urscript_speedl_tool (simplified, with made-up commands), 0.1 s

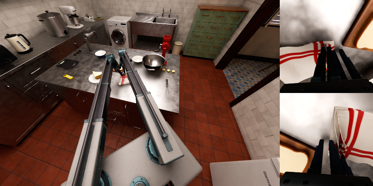R -176 694 854, -3 100 -1, 17 0 -99, 13. L -203 681 812, 25 95 20, -16 -17 97, 3. Camera 708, 0 78 63, 100 0 0

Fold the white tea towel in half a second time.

right: speedl(in_tool([0.000, 0.000, 0.000, 0.00, 0.00, 0.00]), a=5)
right: rq_move(211)
left: speedl(in_tool([0.004, 0.024, -0.007, 0.00, 0.00, 0.00]), a=5)
left: rq_move(170)
